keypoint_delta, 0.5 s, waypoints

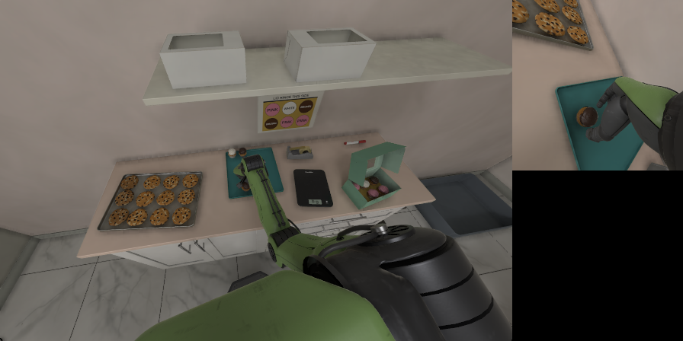R -49 689 442, 24 97 0, -69 17 70, 32, tips 15 15 124, 15 79 126, 6 43 74, -10 40 66. Base. Camera 765, 0 80 59, 100 0 0

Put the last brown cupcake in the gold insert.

R496534504496501504502499498t500501500i500500499m500500501r500500500
